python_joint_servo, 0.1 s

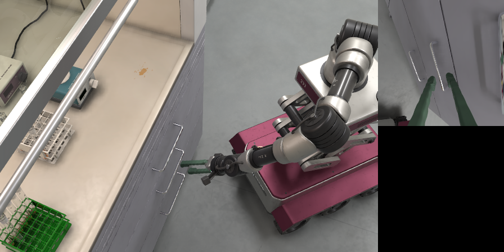R joints -43 81 -40 93 -47 10 43, 653 -5 203, 44 -57 -69, 46 -52 72, 28. Torso joints 65. Camera 953 710 1673, -22 -50 -84, -91 41 -1
arm.servo_j([-0.757, 1.416, -0.699, 1.619, -0.823, 0.170, 0.752])
arm.gripper.move(0.028)
torso.move(0.065)

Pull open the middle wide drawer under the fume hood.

arm.servo_j([-0.793, 1.525, -0.759, 1.571, -0.808, 0.136, 0.804])
